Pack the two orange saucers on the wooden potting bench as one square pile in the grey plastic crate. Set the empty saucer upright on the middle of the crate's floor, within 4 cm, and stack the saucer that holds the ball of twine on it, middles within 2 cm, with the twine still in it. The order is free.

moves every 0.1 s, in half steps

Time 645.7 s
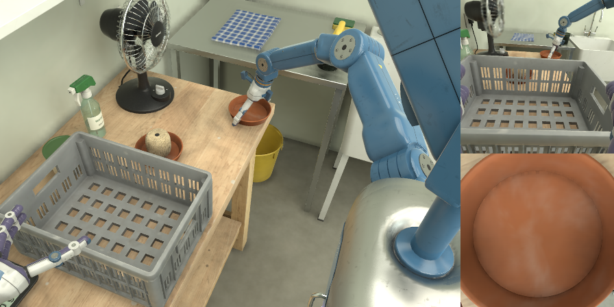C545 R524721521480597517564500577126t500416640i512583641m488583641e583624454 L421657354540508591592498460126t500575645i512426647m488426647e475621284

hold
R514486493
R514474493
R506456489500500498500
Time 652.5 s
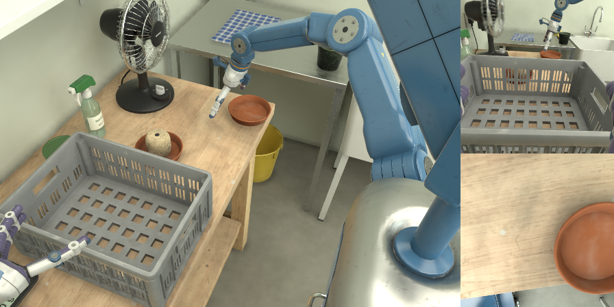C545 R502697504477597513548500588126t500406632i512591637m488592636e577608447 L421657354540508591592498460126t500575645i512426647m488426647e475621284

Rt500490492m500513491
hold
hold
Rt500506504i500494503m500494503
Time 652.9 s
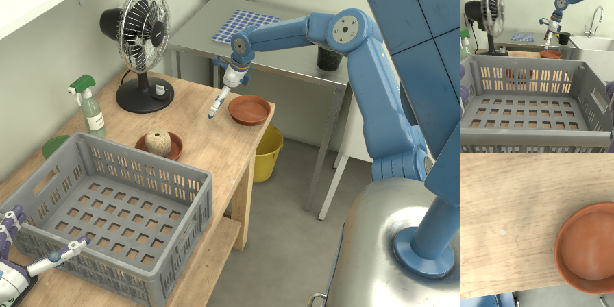C545 R502697504477597513548500588126t500398626i512602629m488602629e577608447 L421657354540508591592498460126t500575645i512426647m488426647e475621284

Rt500502501i500499500m500499501
Rt500509506i500494505m500494505
Rt500504504i500494503m500494503
Rt500504504i500495503m500495502
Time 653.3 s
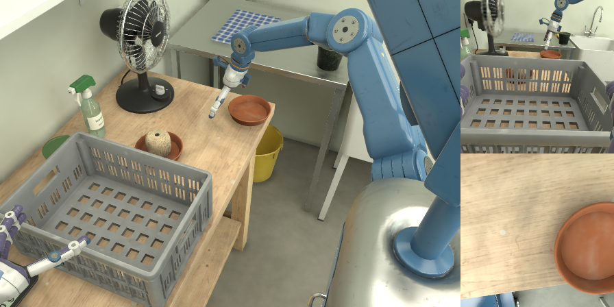C545 R502697504477597513548500588126t500405631i512594634m488594634e577608447 L421657354540508591592498460126t500575645i512426647m488426647e475621284

Rt500502503m500497501
Ri500501499
Rt500511506i500492504m500491505
Rt500503502i500497502m500497502
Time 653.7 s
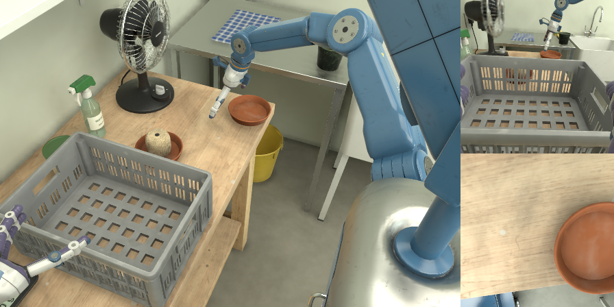C545 R502697504477597513548500588126t500411636i512590636m488590636e577608447 L421657354540508591592498460126t500575645i512426647m488426647e475621284

Rt500508505i500496503m500495503
Rt500497499i500501500m500502500
hold
hold
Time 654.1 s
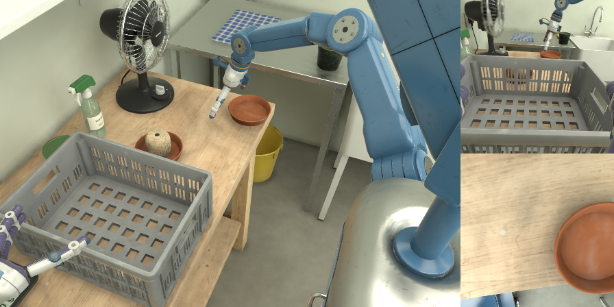C545 R502697504477597513548500588126t500410636i512590637m488590637e577608447 L421657354540508591592498460126t500575645i512426647m488426647e475621284

hold
R525498507t500499499
R541500518498502498500
R557502530
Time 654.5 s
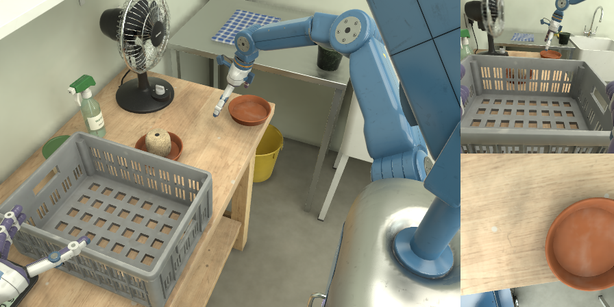C545 R506698507478597512548500588126t500409635i512590637m488591637e579609448 L420657354540508591592498460126t500575645i512426647m488426647e475621284

R570504540499500496500
R584510549
R586520550497502495500
R564548535497502493500
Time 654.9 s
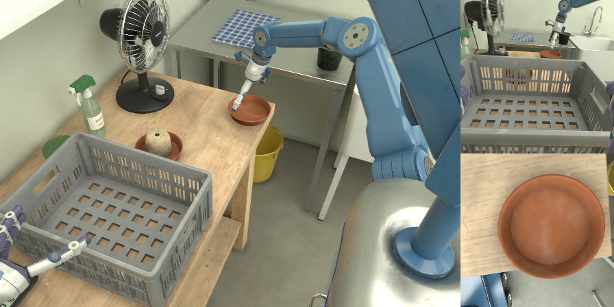C545 R521702519480597510548501588126t500409635i512590637m488591637e586616452 L421657354540508591592498460126t500575645i512426647m488426647e475621284

R536572515499502494500
R518572502
R511560494501502496500
R512540492 L517508495
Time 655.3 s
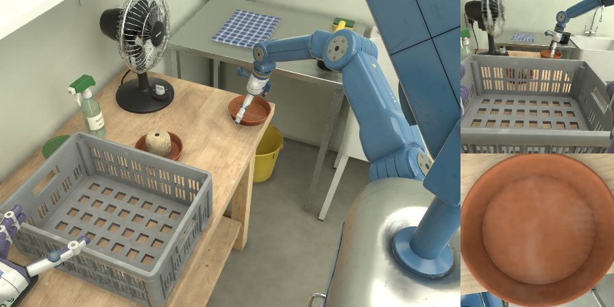C545 R523718520483598509548500587126t500409635i512590637m488591637e580623454 L420657354540508591592498460126t500575645i512426647m488426647e475621284

R514524493
R511508494
hold
hold
